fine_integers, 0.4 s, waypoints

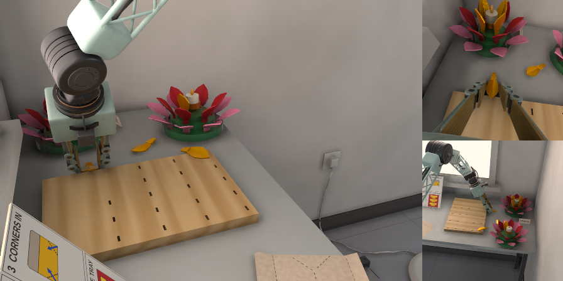R 1000 190 31, 32 -38 -87, -76 -65 0, 39. Base. Camera 465 843 506, 29 -84 -46, -94 -33 0
99966,19026,3103,25804,-11932,6882,3919,0,0,0

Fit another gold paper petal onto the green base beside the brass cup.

99637,18936,7090,25839,-11741,6691,3881,1,-3,0
